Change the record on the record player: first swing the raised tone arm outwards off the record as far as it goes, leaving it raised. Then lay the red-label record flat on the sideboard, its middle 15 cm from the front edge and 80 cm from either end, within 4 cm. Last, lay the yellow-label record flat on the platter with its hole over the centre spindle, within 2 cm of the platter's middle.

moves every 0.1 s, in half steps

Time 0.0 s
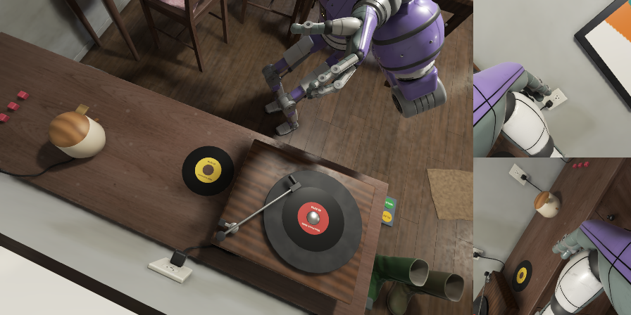C571 R482605436543528414413537468096t515488623i521606624m504606625r487607622e496641533 L533577322404517480478487597096t515512623i521394624m504394625r487393622e621619334

hold
Lm500502500
Li498500500m500519499r500511501
Li496500500m500544485r500542494
Li495500500m502554462r502563467
Lm502539457r503549448
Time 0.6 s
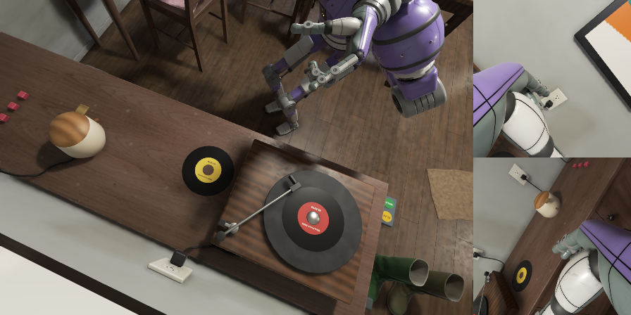C571 R482605436543528414413537468096t515488623i521606624m504606625r487607622e496641533 L533577322404517480478487597080t515512623i517394624m504441608r488440612e621619334

Li498500500m502516471r502521457
Lr501502478
Lm500501494r500499492
Li500501500m500500495
L503504497498500496500t500494502i500506502r500500499
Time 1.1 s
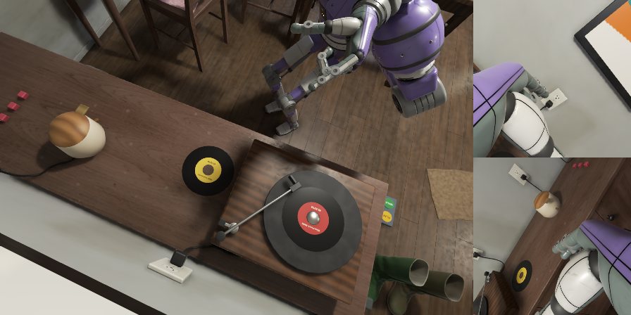C571 R482605436543528414413537468096t515488623i521606624m504606625r487607622e496641533 L533577322404517480478488597071t515512623i515396624m506456575r490459566e621619334

L509512492495500489500t500489501i500509501
L516522482490500481500t500490501i500508501
L521530478486500473500t500496500i500505500
L524534475485500470500t500498500i500503500
L526536474484500468500t500491501i500510501m500500498r500500498
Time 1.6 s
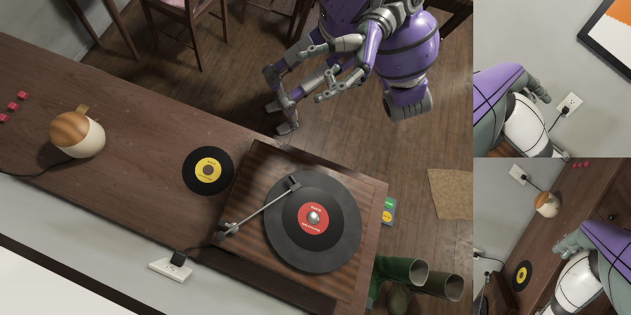C571 R482605436543528414413537468096t515488623i521606624m504606625r487607622e496641533 L539585317409536477477503597054t515501625i515407626m506456574r490460566e620627335

L525536472483500466500t500497500i500503500m500500499r500500499
L525538472483500466500t500502500i500497500m500500501r500500501
L524538475484498468500r500500501
L526538474483498466500m500500501
L524534475481500467500
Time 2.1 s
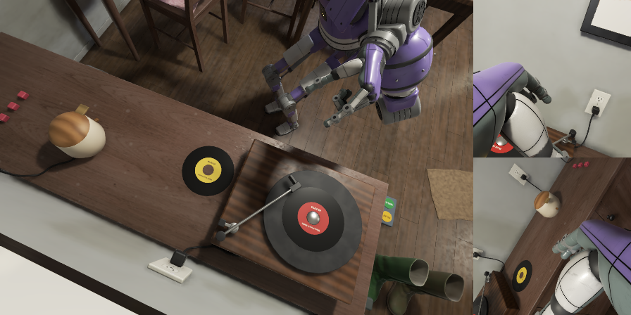C571 R482605436543528414413537468096t515488623i521606624m504606625r487607622e496641533 L546596309425559470481525595055t515501625i515406626m506456575r490460566e620635337

L523536473484500468500
L523538473484500468500
L523540473483500466500
L524538475483500466500
L524538475484498468500
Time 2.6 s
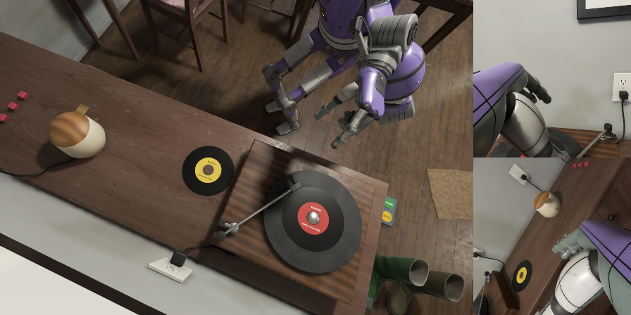C571 R482605436543528414413537468096t515488623i521606624m504606625r487607622e496641533 L554607302446574460492544590055t515501625i515406626m506456574r490460566e623643340

L524538475482498468500
L522538475482500468500
L524540475483500466500
L524540475483500466500
L522538475484500468500
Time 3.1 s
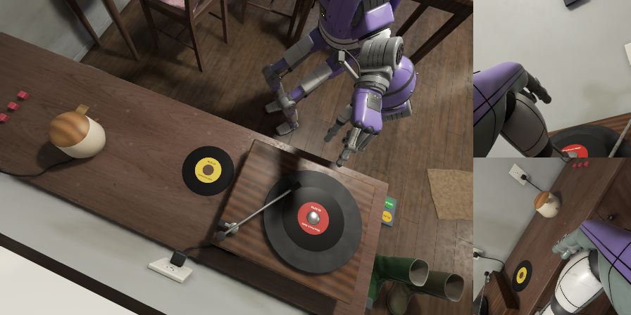C571 R482605436543528414413537468096t515488623i521606624m504606625r487607622e496641533 L561618294470580447508557582055t515501625i515406626m506456575r490460566e628649345

L522538475485500470500
L519532479487500475500e525510518
L513524486490500482500
L508514492493500490500
L501506497498500494500
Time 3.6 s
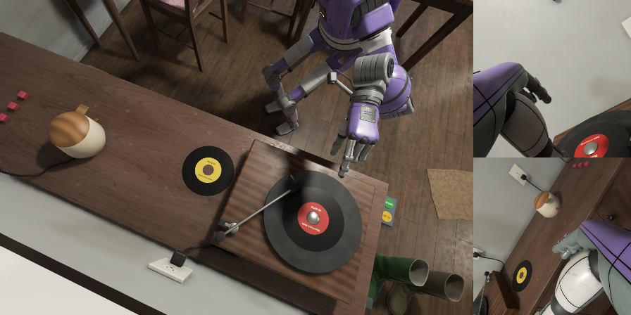C571 R482605436543528414413537468096t515488623i521606624m504606625r487607622e495641532 L566624290485579440519562576055t515501625i515406626m506456574r490460566e633652350

hold
L500500500
hold
L492504491501502502500
L478510474499506503500
L463516453498510501500
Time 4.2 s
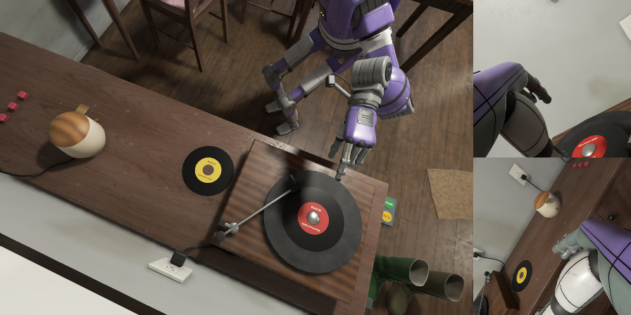C571 R482605436543528414413537468096t515488623i521606624m504606625r487607622e495641532 L563626287483579441520562576055t515501625i515406626m506456574r490460566e633652349

L449524437498514501500
L441528427496516502500
L437528423496518502500
L437532423496518502500e483464475
L439534428496516502500
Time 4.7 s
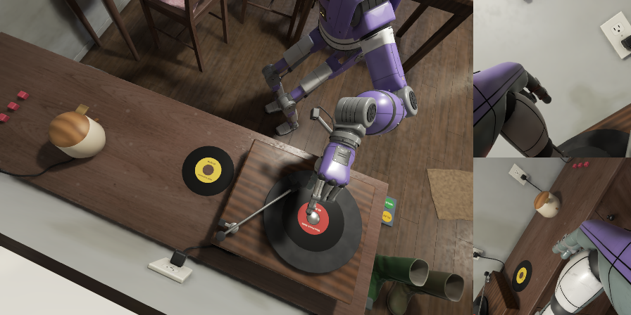C571 R482605436543528414413537468096t515488623i521606624m504606625r487607622e495641532 L548633268475578442531563571055t515501625i515406626m506456574r490460566e628645343

L452538444497514503500
L465544465497510503500
L476546491
L479546513498502501500
L478532531
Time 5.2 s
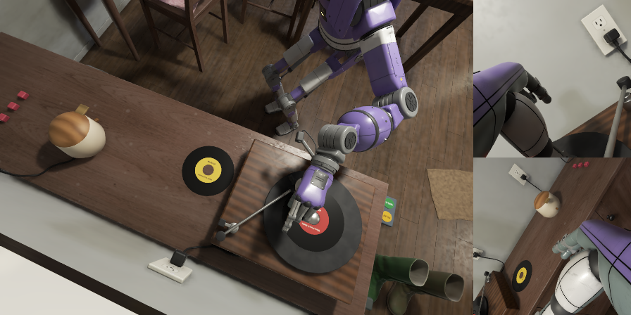C571 R482605436543528414413537468096t515488623i521606624m504606625r487607622e495641533 L538645261470576443536565568055t515501625i515406626m506456575r490460566e625644341

L472514542
L468504546
L464502548
L459500548e482500494
L456500545
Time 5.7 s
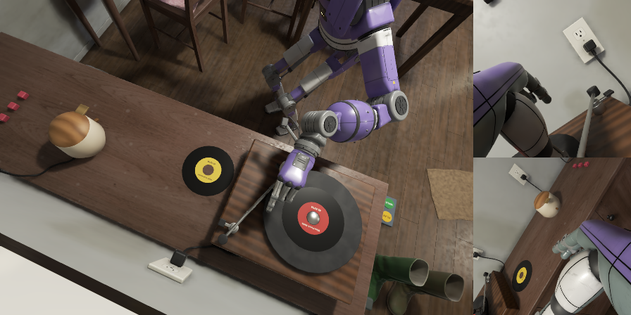C571 R482605436543528414413537468096t515488623i521606624m504606625r487607622e496641533 L529647273470576443535565567055t515501625i515406626m506456574r490460566e621647342

L459498537
L461500530
L468500522
L479500513
L484500509
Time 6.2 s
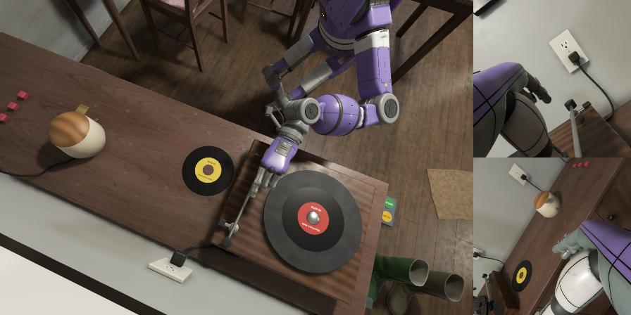C571 R482605436543528414413537468096t515488623i521606624m504606625r487607622e496641533 L520646280470576442535565567055t515501625i515406626m506456574r490460566e614649340

L483502507
L487500505
hold
hold
L500498500t502499499
L507480497t503499499
